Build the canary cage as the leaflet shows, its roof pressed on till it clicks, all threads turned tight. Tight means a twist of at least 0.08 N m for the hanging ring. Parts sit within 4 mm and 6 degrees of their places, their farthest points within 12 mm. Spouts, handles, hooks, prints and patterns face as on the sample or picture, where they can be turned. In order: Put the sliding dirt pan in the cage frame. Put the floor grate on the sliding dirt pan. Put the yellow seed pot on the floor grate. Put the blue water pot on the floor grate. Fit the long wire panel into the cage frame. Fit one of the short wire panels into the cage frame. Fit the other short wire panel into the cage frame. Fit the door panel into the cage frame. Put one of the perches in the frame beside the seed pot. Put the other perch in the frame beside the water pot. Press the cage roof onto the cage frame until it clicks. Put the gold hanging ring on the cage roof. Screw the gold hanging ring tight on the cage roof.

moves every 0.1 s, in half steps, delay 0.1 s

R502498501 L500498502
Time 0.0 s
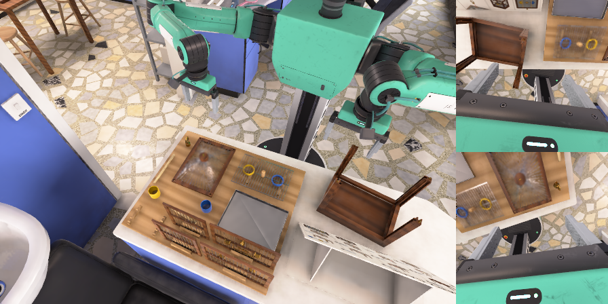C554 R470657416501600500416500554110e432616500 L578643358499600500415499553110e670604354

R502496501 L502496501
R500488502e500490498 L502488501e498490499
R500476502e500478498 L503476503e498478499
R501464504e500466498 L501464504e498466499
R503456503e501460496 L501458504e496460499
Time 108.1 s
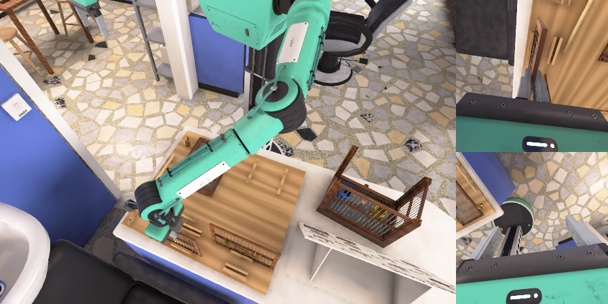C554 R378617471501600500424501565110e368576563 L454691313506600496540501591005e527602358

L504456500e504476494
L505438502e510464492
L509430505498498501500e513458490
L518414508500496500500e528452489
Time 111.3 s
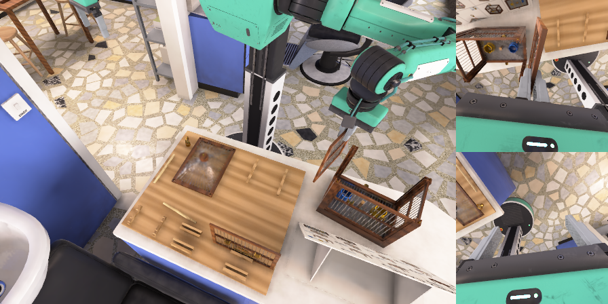C554 R378617471501600500424500565110e368576562 L578632360505600504425501567005e650598414

L575498531501478497500e531474578
L547512520499486498500e520468555
L523526510500492500500e510470530
L508520503e505480513
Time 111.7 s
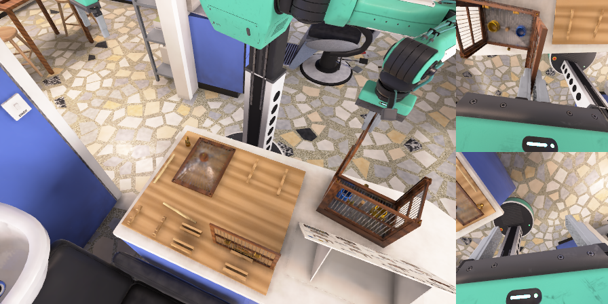C554 R378617471501600500424500565110e368576562 L592634366505600505417501556005e655592427

hold
hold
hold
hold
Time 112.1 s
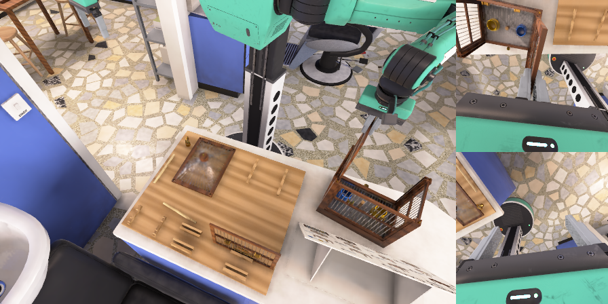C554 R378617471501600500424500565110e368576562 L592636366505600506417501555005e656591428

L501498504
hold
L500498504
hold
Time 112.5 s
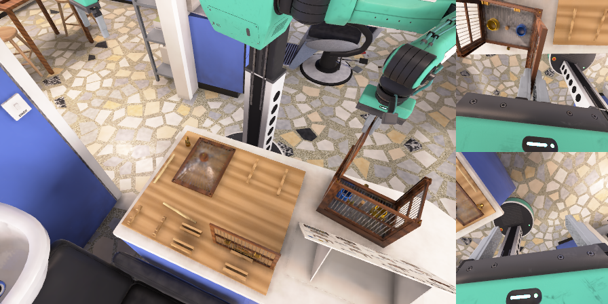C554 R378617471501600500424500565110e368576562 L592636366505600506417501555005e656591428

hold
hold
L501502502
L498506501500502500500
L497508499
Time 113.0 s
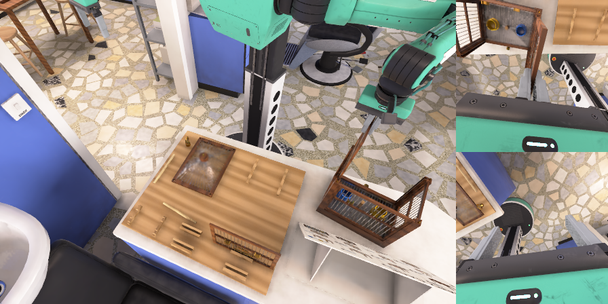C554 R378617471501600500424500565110e368576562 L592637366505600506417501556005e656591428

L500508500
L501508502
L501508504
L500508504
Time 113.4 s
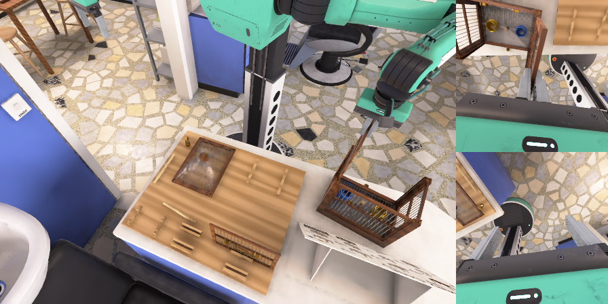C554 R378617471501600500424500565110e368576562 L592639366505600506417501556005e656591427

L500508504
L501506502
hold
L501500502
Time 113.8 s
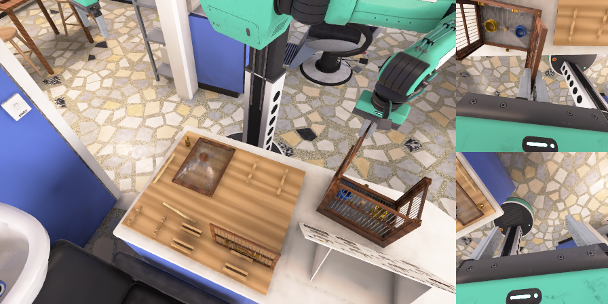C554 R378617471501600500424500565110e368576562 L592641366505600506417501556005e656590427

hold
hold
L501514504
L503530503
L503538501e499502498
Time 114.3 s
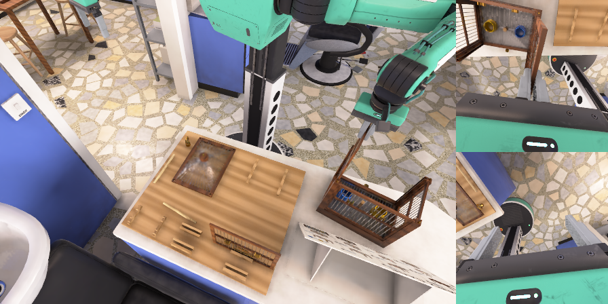C554 R378617471501600500424500565110e368576562 L592644366505600506417501556005e656590428

L503542501e499506496
L503554501
L501564502
L501570504
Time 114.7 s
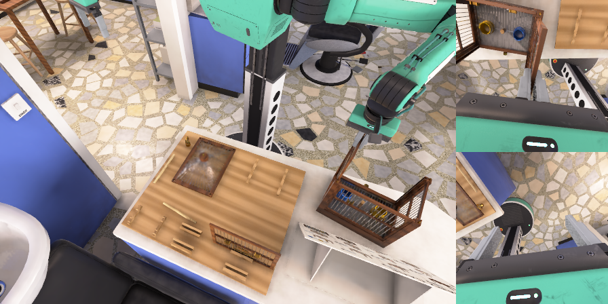C554 R378617471501600500424500565110e368576562 L592656366505600506417501556005e655590427

L501572504e497504488
L503572503
L501570502
L501566502
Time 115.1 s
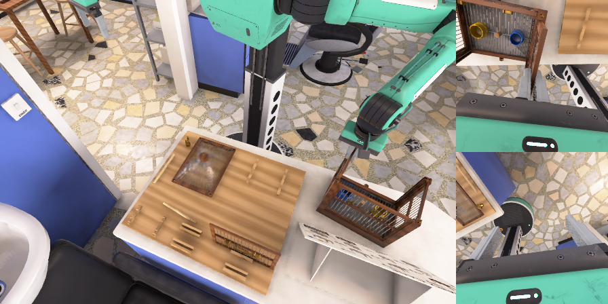C554 R378617471501600500424500565110e368576562 L592672366505600506417501556005e654590423

L501558502e492502475
L501542502
L501526502
L501518504
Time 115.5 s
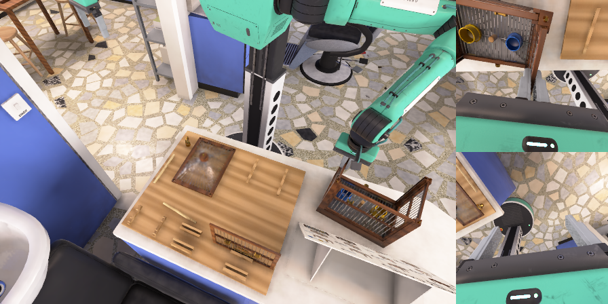C554 R378617471501600500424500565110e368576562 L592683366505600506417501556005e653590419

L501514504
L501506502
hold
hold
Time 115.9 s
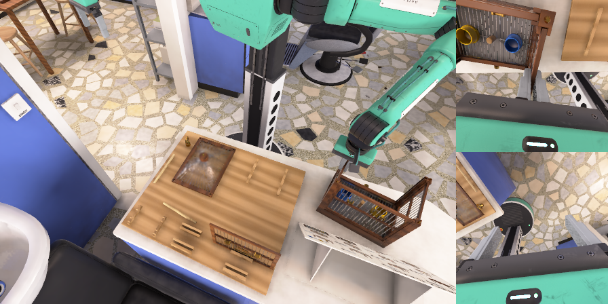C554 R378617471501600500424500565110e368576562 L592684366505600506417501556005e653590418

L501498502501500502525
hold
hold
hold
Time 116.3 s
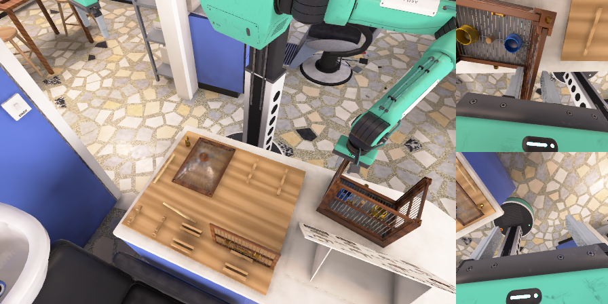C554 R378617471501600500424500565110e368576562 L592684366504600506417500556030e653590418

L501496502
L501476502
L499454503498500501506
L490436496500494500500e505504513
L478430487502486499500e498512494
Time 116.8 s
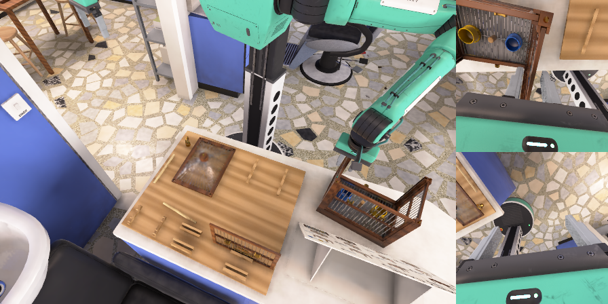C554 R378617471501600500424500565110e368576562 L592678365504600506417500555036e654590421

L457448474502476499500
L442474463502466499500
L427492452504458499500
L416498445504452499500
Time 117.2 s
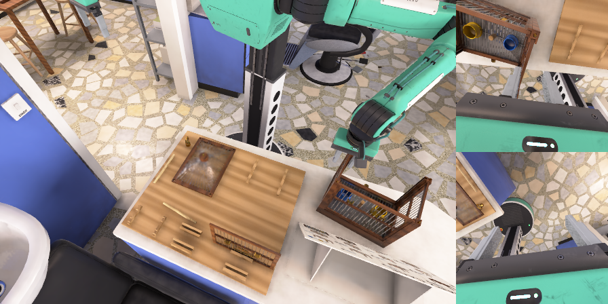C554 R378617471501600500424500565110e368576562 L581669359503600508407500537036e648590408

L409502444504448499500
L409504444503446501500
L409506444503446501500
L409508444503448503500
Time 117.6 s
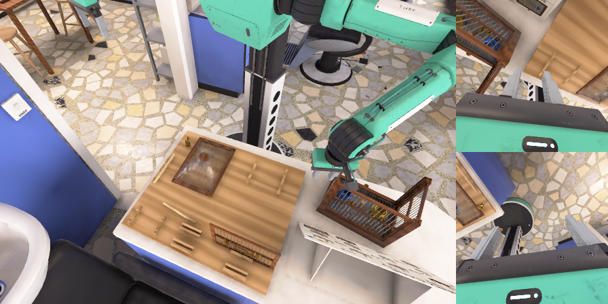C554 R378617471501600500424500565110e368576562 L562670346499599512400499499036e634587386

L409510444501448504500
L408512442501446504500e421490426
L408512442501448504500e417490432
L407510440501448502500e415494437
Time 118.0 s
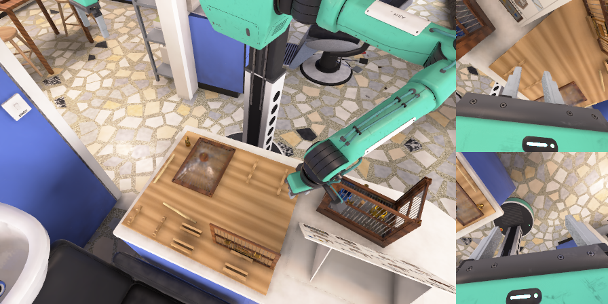C554 R378617471501600500424500565110e368575562 L542672333492599513408498460036e618585371

L410512441503448501500e415500443
L411510443503448503500e412502451
L411510443501448504500e411502456
L413510444501448504500e412504462
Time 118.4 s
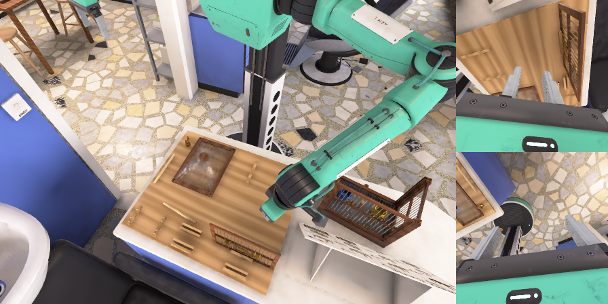C554 R378617471501600500424500565110e368576562 L522675319486598511430499428036e599586360

L424510450501456502500
L439508460501464502500
L460508475499476503500
L477506485499486503500
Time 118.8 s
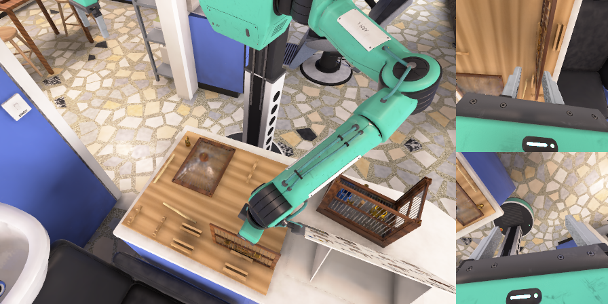C554 R378617471501600500424500565110e368576563 L506678309482598508455499411036e585587355

L493504494500494500500
L499500498500498500500
L501498502
hold
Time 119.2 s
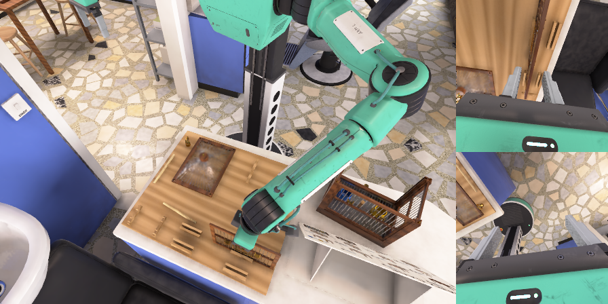C554 R378617471501600500424500565110e368576563 L504679307481598507459499409036e584588355

L501500502
L503516501
L504532500501500502500
L506542500
L505544502
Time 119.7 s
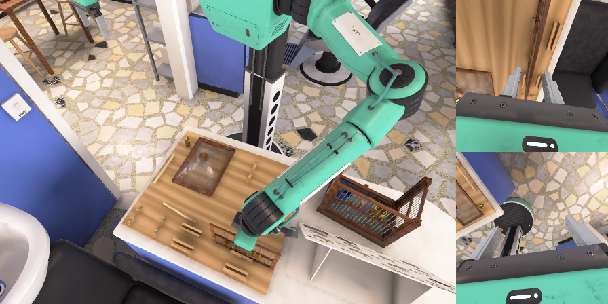C554 R378617471501600500424500565110e368576563 L504684307481598507459499409036e583591354

L503536503e481514497
L501524502
L501510502
L501502504
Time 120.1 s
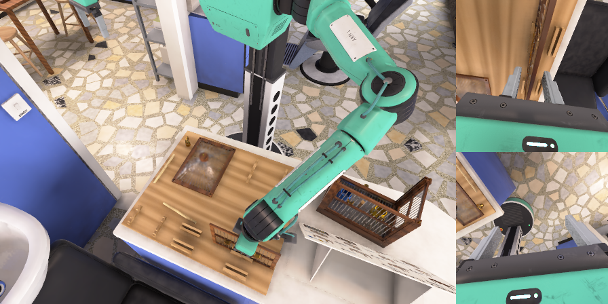C554 R378617471501600500424500565110e368576563 L505691307481598508459499409036e580593354

hold
L501498502500498500464
hold
hold
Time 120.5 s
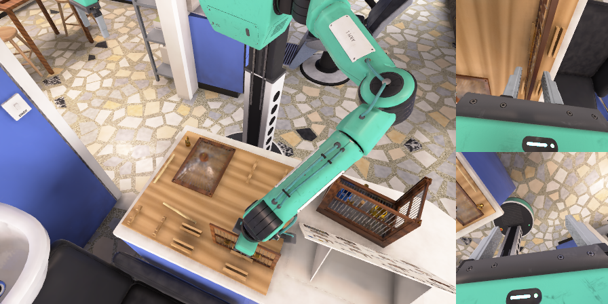C554 R378617471501600500424500565110e368576563 L505691307480598507460499408013e580593354

hold
hold
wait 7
L503476501
L503452501
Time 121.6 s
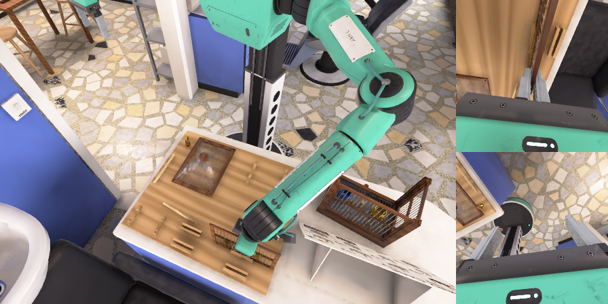C554 R378617471501600500424500565110e368576563 L505690307481598507460499408005e581593354

L501434502
L503426503
L509412505e520464503
L511398506500502500500e524458507
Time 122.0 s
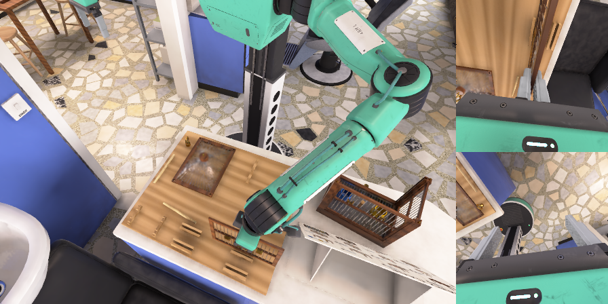C554 R378617471501600500424500565110e368576563 L505674307480598507460499408005e586586355

L512388508e524460507
L512388508e526462511
L514388507
L514390507
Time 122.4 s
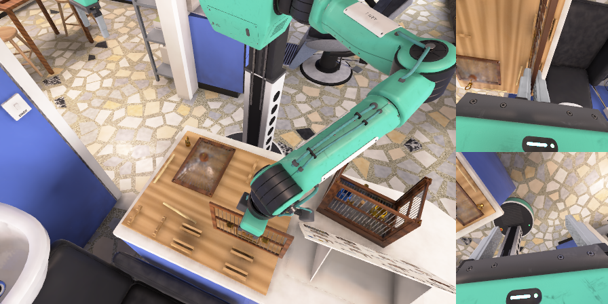C554 R378617471501600500424500565110e368576563 L508650309480598507459499409005e593578358

L516390509
L522394513500502500500
L544412524e538476519
L568432535500504500500
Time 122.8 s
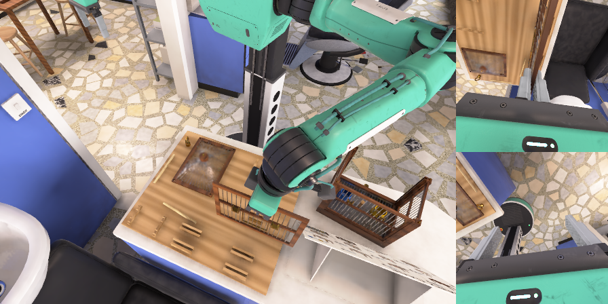C554 R378617471501600500424500565110e368576562 L513629311481598507459499409005e601573362

L589462544
L599486549502504499500
L602498550502504499500
L602502550502504499500
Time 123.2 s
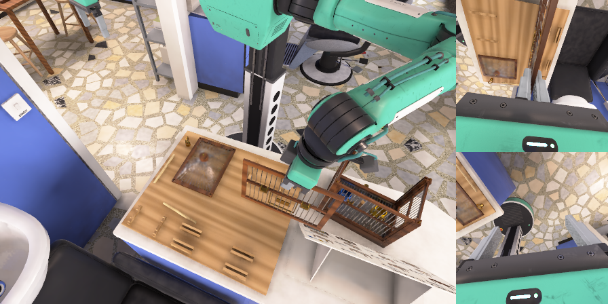C554 R378617471501600500424500565110e368576563 L533624321481598508456499410005e619578372

L598504552500504500500
L598504552500504500500
L600506551500504500500
L600506551502504499500
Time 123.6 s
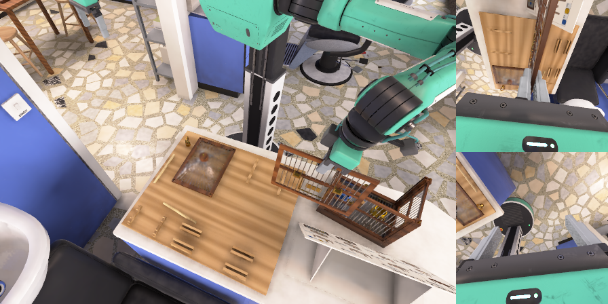C554 R378617471501600500424500565110e368576562 L555625331481598508454498411005e635587387

L600506551502504499500e554552576
L600506551500504500500
L598506552500506500500
L600508551
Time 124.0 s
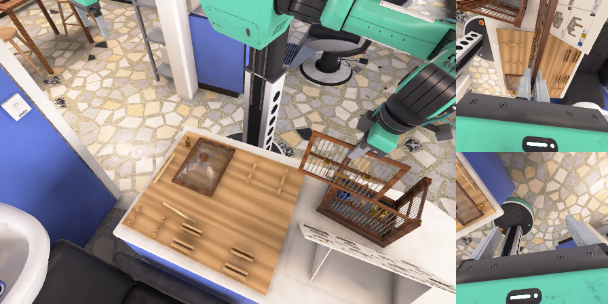C554 R378617471501600500424500565110e368576562 L579627343481598509450498413005e646598404

L600508551502504499500e538512586
L600506551502504499500e537486588
L599504553501504497500e538462597
L598504552499504498500e532450597
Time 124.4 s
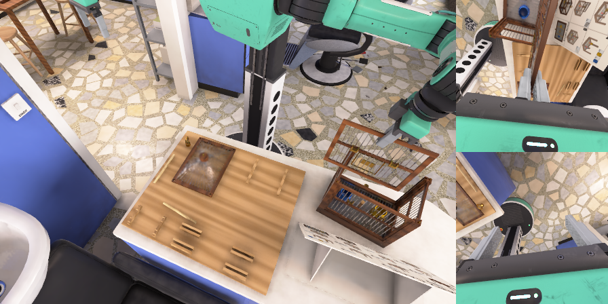C554 R378617471501600500424500565110e368576562 L597629353481598510448499414005e654597425

L600506551500504500500e525440596
L597504550500504500500e518446590
Re499500498 L591506546499504498500e511474577
L581508541e504500565
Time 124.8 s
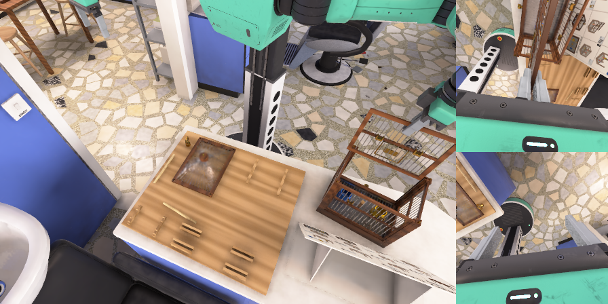C554 R378617471501600500424500565110e368577562 L618631363482598510446499416005e658588444

L556518527500502500500
L531530518
L512520508
hold
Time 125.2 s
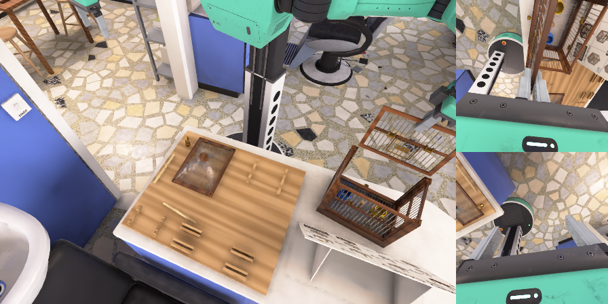C554 R378617471501600500424500565110e368575562 L627635367482598511445499416005e659589451

hold
hold
hold
hold
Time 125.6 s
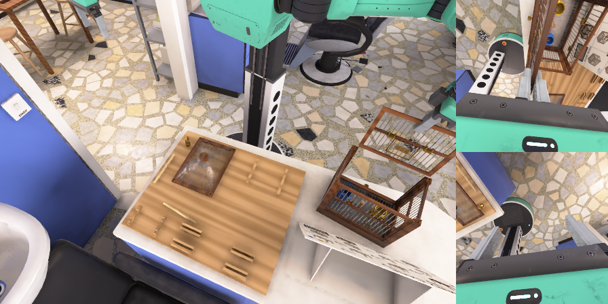C554 R378617471501600500424500565110e368575562 L627635367482598511445499416005e659589451

L501500502
L501504504500502500500
L501508504
L501510504
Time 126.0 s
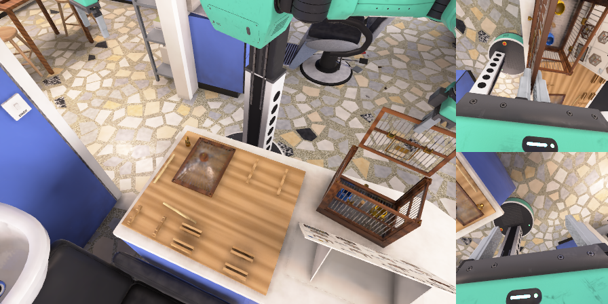C554 R378617471501600500424500565110e368575562 L627637367483598511444499417005e659589451

L501508504
L501508504
L501510504
L501510502
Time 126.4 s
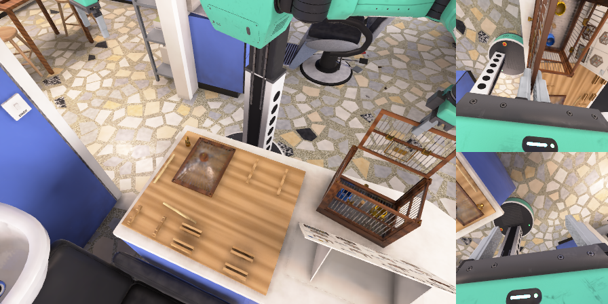C554 R378617471501600500424500565110e368575562 L627640367483598511444499417005e659589451

L501508502
L501506502
hold
hold
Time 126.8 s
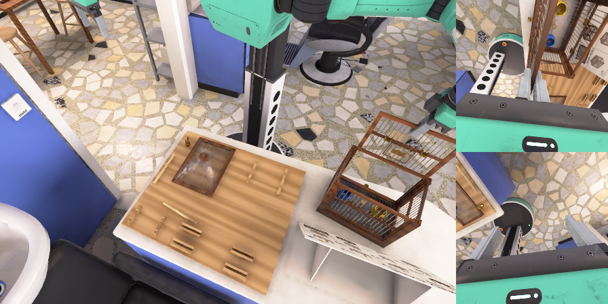C554 R378617471501600500424500565110e368575562 L627641367482598511444499417005e659589451

hold
L501512504
L500528504497500499500
L500538504e499512503
L500544504499500498500e499514496
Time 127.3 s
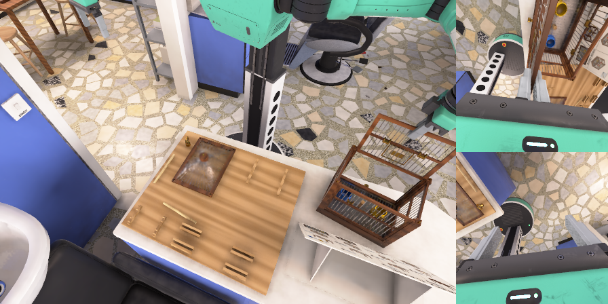C554 R378617471501600500424500565110e368575562 L627646367483598510444499417005e658590452

L501554502e499516498
L501564502
L501570502
L501572502
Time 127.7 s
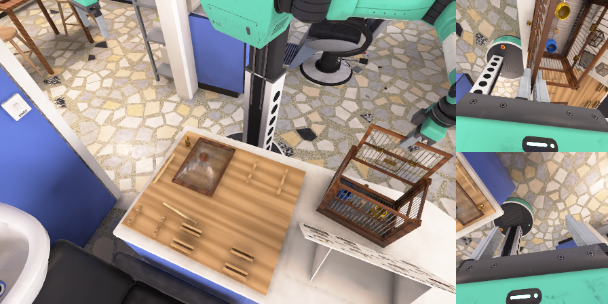C554 R378617471501600500424500565110e368575562 L626660367483598510444499417005e658593451

L501572502e498520490
L501570504e497522488
L501566504e498516490
L501560504e497516488
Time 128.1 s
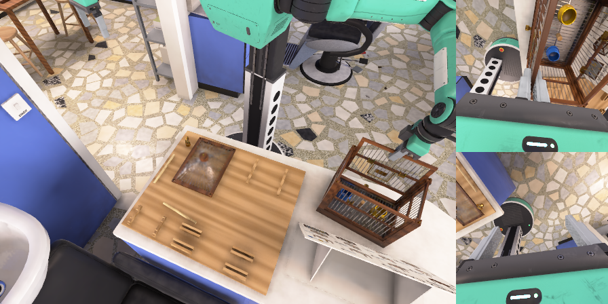C554 R378617471501600500424500565110e368575562 L627674367483598510444499417006e658597448

L501542504
L501526504
L500516504
L501512504
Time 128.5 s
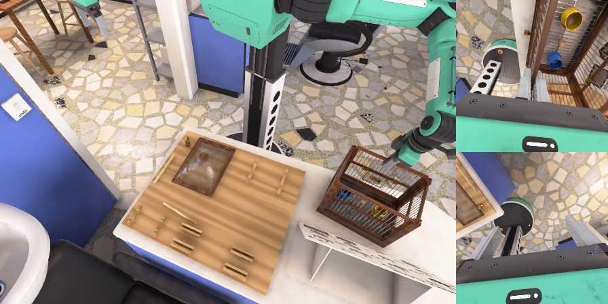C554 R378617471501600500424500565110e368575562 L627683367483598510444499417005e658598447

L501506504
hold
hold
L501498504500500500525
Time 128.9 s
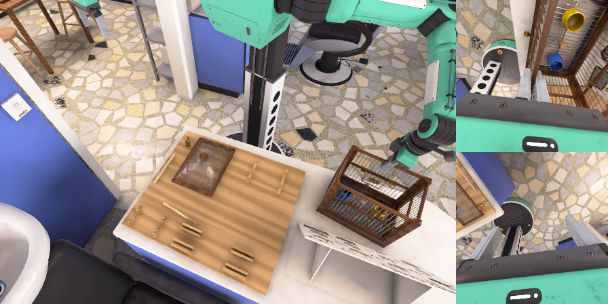C554 R378617471501600500424500565110e368575562 L627684367483598510444499417005e657599446

hold
L499498503
hold
L501494502
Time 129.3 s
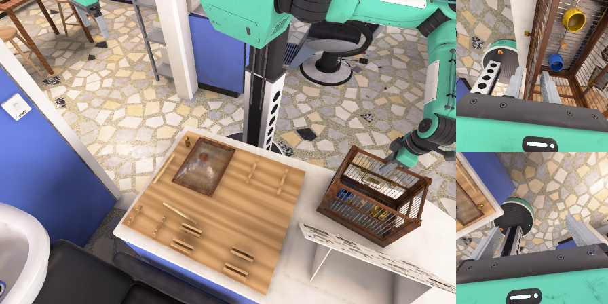C554 R378617471501600500424500565110e368575562 L627684368483598510444499417030e658599446

L501476502
L497454503e502490510
L481436506498504501500e502486510
L461430509497510499500e501488508
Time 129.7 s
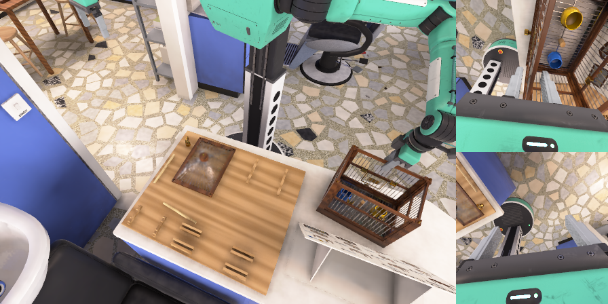C554 R378617471501600500424500565110e368575562 L626678367483598510444499417030e658596448

L432448514499514498500e501488491
L408474517499518498500e500490472
L396490520499522498500e498498462
L396498520497522499500e495500455
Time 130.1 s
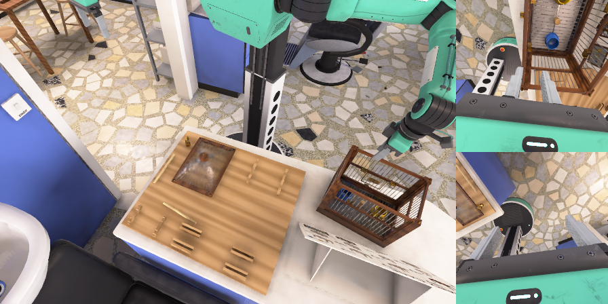C554 R378617471501600500424500565110e368575562 L610669370486598511435499424030e658595444

L394502521497522499500e494496442
L394504521497522499500e492496430
L394508521497522499500e485500418
L396514520497520499500e478494407
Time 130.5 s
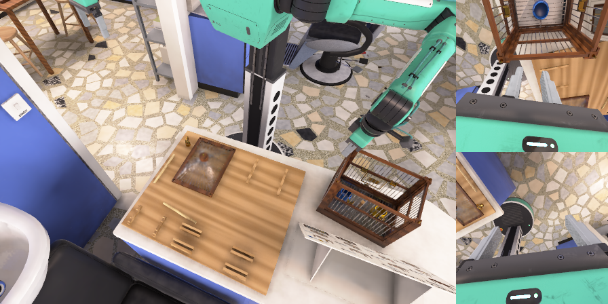C554 R378617471501600500424500565110e368575562 L587670374490599511423499436030e656594430

L397520517498520501500e470494398
L398524519498520501500e459486385
L398524519498520501500e445470371
L398524519496522501500e430466366
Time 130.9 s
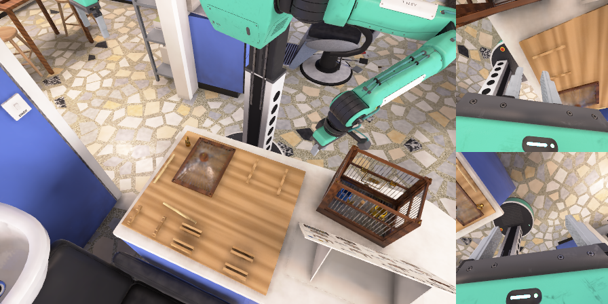C554 R378617471501600500424500565110e368575562 L564675377492599511414499448030e647590405

L398524519496522501500e413478369
L396524520497520499500e400490374
L398524519497520499500
L398524519496522501500
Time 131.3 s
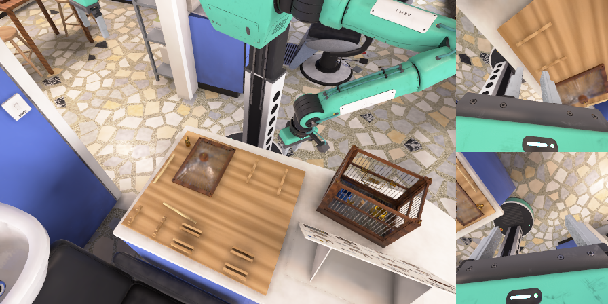C554 R378617471501600500424500565110e368575562 L541680381495599510407499463030e626587377

L398522519496522501500
L398524519498520501500
L397524517498520501500
L398524519496522500500e363512442
